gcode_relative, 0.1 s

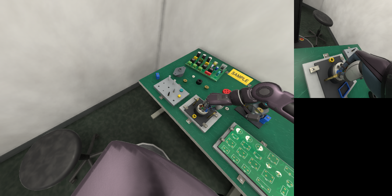R 443 -110 817, 0 0 -100, -12 99 0, 0, tips 13 30 104, 14 45 105, 6 37 58, -8 35 51, -18 34 46. Base. Camera 111 33 1252, 47 28 -84, 51 -86 0

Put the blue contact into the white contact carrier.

G91 G1 X0.0 Y0.0 Z0.0 A0.0 B0.0 C0.0 S0.2
M100 (thumb) 0.0 -1.0 1.0
M100 (index) 0.0 3.0 1.0
